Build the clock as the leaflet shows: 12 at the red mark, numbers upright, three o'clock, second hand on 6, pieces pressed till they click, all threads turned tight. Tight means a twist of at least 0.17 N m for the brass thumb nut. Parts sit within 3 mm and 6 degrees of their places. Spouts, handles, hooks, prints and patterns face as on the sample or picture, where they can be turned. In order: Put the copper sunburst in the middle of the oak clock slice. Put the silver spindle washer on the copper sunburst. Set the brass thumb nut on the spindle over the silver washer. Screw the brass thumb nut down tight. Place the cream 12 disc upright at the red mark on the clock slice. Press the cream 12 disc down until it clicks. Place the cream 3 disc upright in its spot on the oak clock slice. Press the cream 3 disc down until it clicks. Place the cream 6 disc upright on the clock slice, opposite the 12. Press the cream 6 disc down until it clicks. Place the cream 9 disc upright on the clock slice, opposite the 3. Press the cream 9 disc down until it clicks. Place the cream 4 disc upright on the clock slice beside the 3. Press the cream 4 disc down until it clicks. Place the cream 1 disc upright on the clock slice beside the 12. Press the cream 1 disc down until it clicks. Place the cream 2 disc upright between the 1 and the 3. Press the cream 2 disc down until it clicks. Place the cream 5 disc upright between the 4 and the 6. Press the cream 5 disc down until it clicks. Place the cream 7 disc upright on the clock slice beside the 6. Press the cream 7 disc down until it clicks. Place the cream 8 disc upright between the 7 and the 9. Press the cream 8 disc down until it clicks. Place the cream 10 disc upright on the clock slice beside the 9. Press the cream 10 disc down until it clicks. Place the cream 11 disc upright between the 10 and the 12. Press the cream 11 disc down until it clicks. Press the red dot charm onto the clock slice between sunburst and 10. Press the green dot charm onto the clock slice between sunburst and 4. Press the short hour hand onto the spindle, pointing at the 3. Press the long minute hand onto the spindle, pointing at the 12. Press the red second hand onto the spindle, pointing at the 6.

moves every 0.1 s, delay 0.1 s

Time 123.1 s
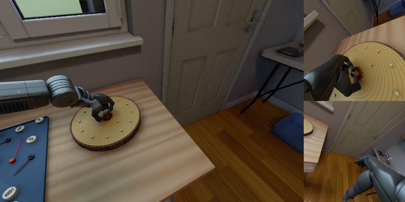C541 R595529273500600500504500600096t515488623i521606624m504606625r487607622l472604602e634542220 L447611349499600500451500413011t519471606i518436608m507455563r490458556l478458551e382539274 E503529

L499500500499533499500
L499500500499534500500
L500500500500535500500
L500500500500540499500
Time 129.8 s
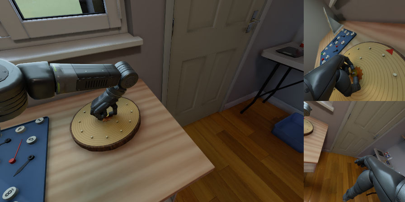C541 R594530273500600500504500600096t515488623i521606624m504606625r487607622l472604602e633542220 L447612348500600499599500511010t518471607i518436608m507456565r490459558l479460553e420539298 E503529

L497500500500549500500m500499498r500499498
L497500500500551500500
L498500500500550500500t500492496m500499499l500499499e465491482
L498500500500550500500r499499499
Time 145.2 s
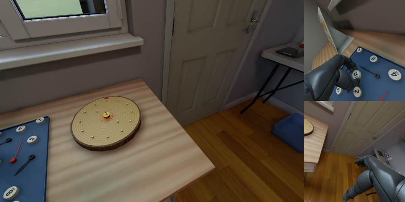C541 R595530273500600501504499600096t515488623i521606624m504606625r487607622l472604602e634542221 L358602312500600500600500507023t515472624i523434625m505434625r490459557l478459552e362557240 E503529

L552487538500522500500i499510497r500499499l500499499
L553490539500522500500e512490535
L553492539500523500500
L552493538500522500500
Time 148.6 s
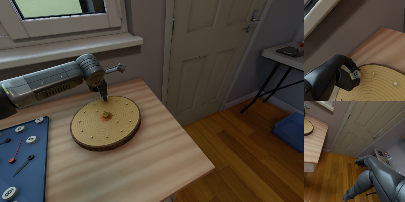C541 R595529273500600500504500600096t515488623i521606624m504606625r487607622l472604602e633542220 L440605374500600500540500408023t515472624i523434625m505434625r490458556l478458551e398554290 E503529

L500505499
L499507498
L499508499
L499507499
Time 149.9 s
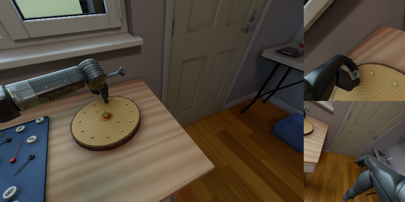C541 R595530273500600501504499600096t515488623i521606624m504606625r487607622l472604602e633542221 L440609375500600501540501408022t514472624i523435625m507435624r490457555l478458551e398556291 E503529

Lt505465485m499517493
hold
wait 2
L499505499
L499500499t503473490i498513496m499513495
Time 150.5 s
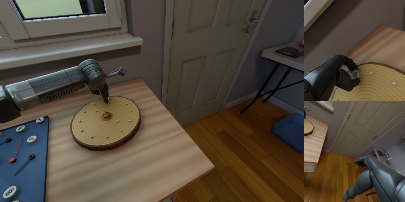C541 R594530273500600501504499600096t515488623i521606624m504606625r487607622l472604602e633542221 L440609375500600501540501408022t514471624i524435625m506434624r490457555l478459551e398557292 E503529

L499499499t501491498i499505499m500505499
Lt500501500i500499500m500499500
L499499499t500501500
L499498498t500501500i500498500m500498500
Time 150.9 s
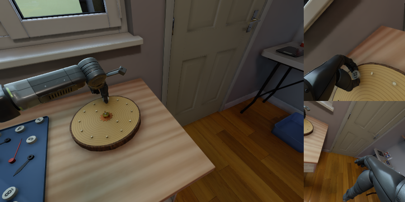C541 R594529273500600500504500600096t515488623i521606624m504606625r487607622l472604602e633542220 L440608374500600500540500408025t514474624i524434625m506433625r490457555l478459551e398556291 E503529

L499496498t500501500i500498500m500498500
L499494499t500505500i500495500m500495500r500501502l500501501
L499490500t501504500m500495500
L499488500t501496500i499503500m500502500r500502510l501502509
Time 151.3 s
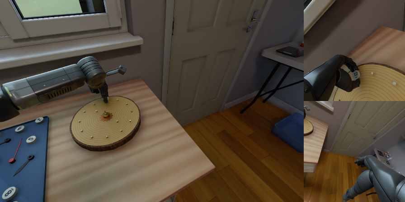C541 R595529273500600500504500600096t515488623i521606624m504606625r487607622l472604602e633542220 L440606374500600500540500408034t514478624i524429625m506428625r490458557l478459552e398555291 E503529

L499490500t501489500i499511500m500510500r500502509
L499495499t501488500m500511500
Lt500496500i500505500m500504500
L499498499t500497500i500503500m500504500
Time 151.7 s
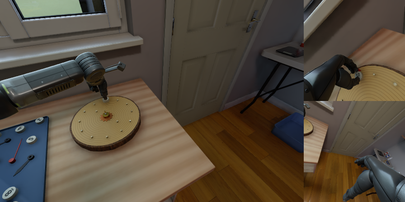C541 R594529273500600501504499600096t515488623i521606624m504606625r487607622l472604602e633542220 L440604374500600500540500408014t515467624i524439625m506438625r490460566l478461560e398554291 E503529

Lt500494498i500504499m500503499l500500499
L499500500t500499500i500502500m500502500l501500500
Lt500495499i500503499m500502499l500500499
L500501499t501488496i499506498m500506498r500500498l500500498
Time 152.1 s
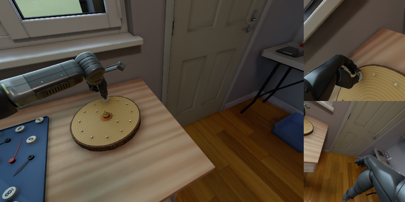C541 R595529273500600500504500600096t515488623i521606624m504606625r487607622l472604602e633542220 L440604374500600500540500408008t515464624i524442625m506440625r490460566l479461560e398554291 E503529

L500502499t500499500i500501500m500501500r500499500l501500500
L499503499t500505501i500497501m500499501r500500501l500500501
L499505499t499508503
L499506499e501499500
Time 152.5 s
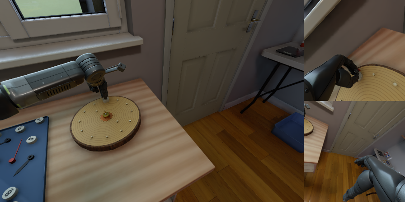C541 R595529273500600500504500600096t515488623i521606624m504606625r487607622l472604602e633542220 L440605374500600500540500408006t515463623i523443625m506442625r490460566l479461559e398555291 E503529

L499506499
L499509499t500502500
L499512499i501498500
L499514499499500501500i501498501
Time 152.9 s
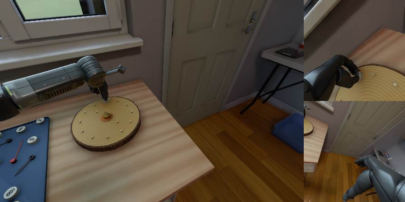C541 R594530274500600501504499600096t515488623i521606624m504606625r487607622l472604602e633542221 L440606376500600501540501408008t515465624i523442625m506441624r490460566l478461560e398555292 E503529

Lt500502501m500499501
Li500497501
Lt501496500i500500499m500501500r500500499l501500499
Lt501492498i499503499m500504499r500500497l501500497
Lt501493498i500503499m500503499
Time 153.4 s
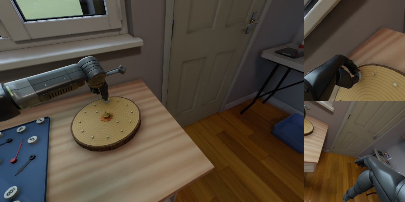C541 R594530274500600501504499600096t515488623i521606624m504606625r487607622l472604602e633542221 L440606376500600501540501408007t515464624i523442625m506441625r490460566l478461560e398556292 E503529

L498510500t501496499r500500497
L497503501t502498500i500499501m500499500r500500497l500500498
L497498501t501501501i500498501m500498501r500500498
L497495501t501507501i501492501m500492501r500500501l500500501
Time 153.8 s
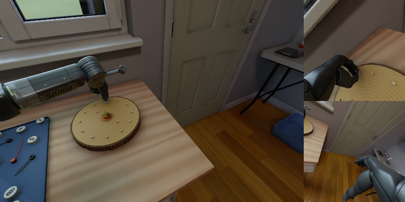C541 R594530274500600501504499600096t515488623i521606624m504606625r487607622l472604602e633542221 L440606375500600500540500408003t515462623i523444624m506444624r490460562l479461556e398555292 E503529

L499494499t500515501i501486501m500486501
L500494498t500516501i500485501m500486501r500500502
L500496498t500512500i500490500r500500502l500500502
L499497499m500496500r500500502
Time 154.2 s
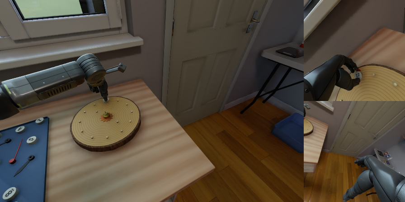C541 R595530273500600500504500600096t515488623i521606624m504606625r487607622l472604602e633542220 L440605374500600500540500408028t515474625i524431626m506431625r490460563l479461557e398554291 E503529

Ll500500502
Lr500500501
hold
L499499499
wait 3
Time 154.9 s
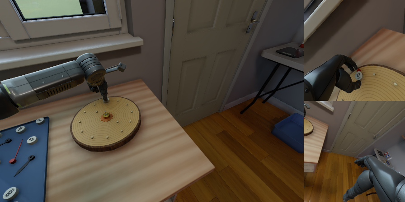C541 R595530273500600500504500600096t515488623i521606624m504606625r487607622l472604602e633542220 L440604374499600500540500408038t515480624i524427625m506427625r490460566l479461560e398554291 E503529

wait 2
L499497499
L498495497500501499500
L494491490500505499500
L489489481500510500500
L481487469501517500500
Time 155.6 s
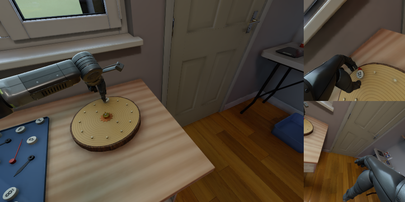C541 R595530273500600500504500600096t515488623i521606624m504606625r487607622l472604602e633542220 L438601371500600500533500406038t515480624i524427625m506427625r490460566l479461560e393553287 E503529

L475488457500523499500e453498459
L468491446500528499500e447500445
L465493440499532500500
L464494437499534500500
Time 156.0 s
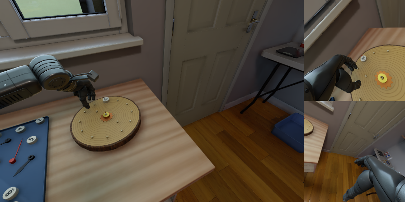C541 R595530273500600500504500600096t515488623i521606624m504606625r487607622l472604602e634542220 L429598354500600501502501400038t515480624i524427625m506427625r490460566l479461560e378553273 E503529

L464496436499535500500
L464498436499535499500
L463499436499535499500
L463500436500536499500
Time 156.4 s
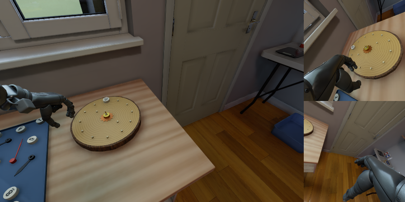C541 R595530274500600500504500600096t515488623i521606624m504606625r487607622l472604602e634542221 L414596328500600500455500410038t515480624i524427625m506427625r490460566l479461560e363556245 E503529

L463501436500536500500
L463502436499535500500e497508447
L464503437499535500500
L465504438499535499500
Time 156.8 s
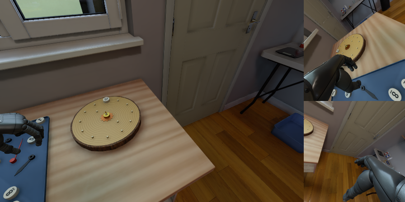C541 R595530273500600501504499600096t515488623i521606624m504606625r487607622l472604602e634542221 L398597298499600501415500448038t515480624i524427625m506427625r490460566l479461560e360560214 E503529

L464506438498535499500
L463508437498535500500e506507468
L465511439499534500500e507508471
L469514445499531500500
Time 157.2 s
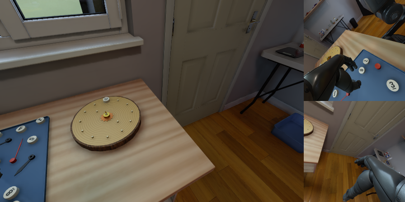C541 R595530273500600501504499600096t515488623i521606624m504606625r487607622l472604602e634542221 L385600276500600501401500487038t515480624i524427625m506427625r490460566l479461560e362562203 E503529

L473518452498527500500
L481519467498519500500e504491487
L488519481498511500500
L494514492499505501500
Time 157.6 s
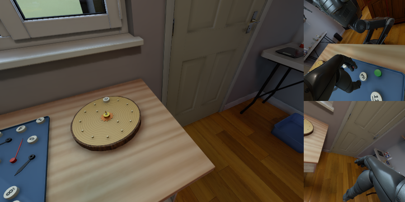C541 R595530273500600501504499600096t515488623i521606624m504606625r487607622l472604602e634542221 L376607259501600500402500520038t515480624i524427625m506427625r490460566l479461560e365562194 E503529

L498508498
hold
hold
hold
hold
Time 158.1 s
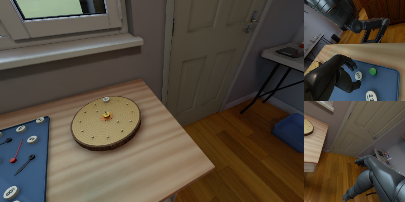C541 R595530273500600501504499600096t515488623i521606624m504606625r487607622l472604602e634542221 L375610257500600500403500523038t515480624i524427625m506427625r490460566l479461560e365561193 E503529

hold
L501500502
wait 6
L501501500
L501504500500500499500
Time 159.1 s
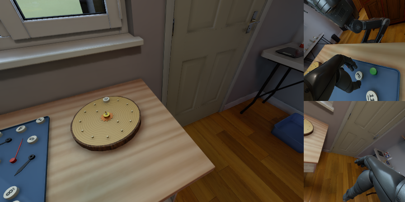C541 R595530273500600501504499600096t515488623i521606624m504606625r487607622l472604602e634542221 L375610258500600500403500523038t515480624i524427625m506427625r490460566l479461560e365561193 E503529

L501507500
L500509500t500497500i500502500m500503500
L500508501t500495500i500505500m500505500
L500506501m500505500
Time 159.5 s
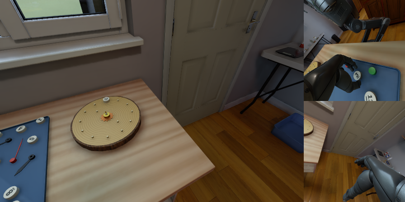C541 R595530273500600501504499600096t515488623i521606624m504606625r487607622l472604602e634542221 L375614257501600500403501523033t515477624i524429625m506430625r490460566l479461560e365561193 E503529

Lt500496500i500505500m500505500
Lt500496500i500505500m500505500
Li500505500m500505500
Lt499500500i499500500m500501500
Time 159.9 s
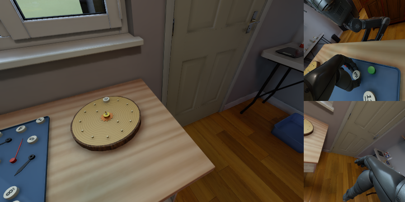C541 R595530273500600501504499600096t515488623i521606624m504606625r487607622l472604602e634542221 L375615258501600500403501523026t515475625i524434625m506434626r490460566l479461560e365561193 E503529

Lt500494499i499501500m500502499l500500499
Lt501489497i499503499m500504498r500499498l500500497
Lt502486496i500506498m500506497r500500497l501500497
hold
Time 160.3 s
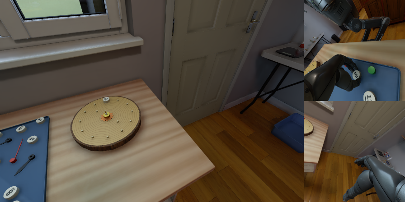C541 R595530273500600501504499600096t515488623i521606624m504606625r487607622l472604602e634542221 L375615258501600500403501523024t515473624i523434626m506434626r490460565l478461558e365561193 E503529

Lt501487497i499507498m500508497r500500497l501499498
L501499500m500507498r500500497l501500498
L501497500l500500498
L501491501r500500497l500500498
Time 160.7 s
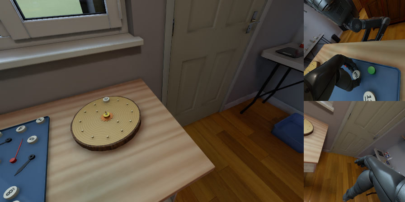C541 R595530273500600501504499600096t515488623i521606624m504606625r487607622l472604602e634542221 L376615257501600500403501523024t515473624i524434625m506435625r491460561l479460555e365561193 E503529

L501482502500499500500
L508474509500495500500r499499497l500499498
L520470520500489500500
L533471532500483500500
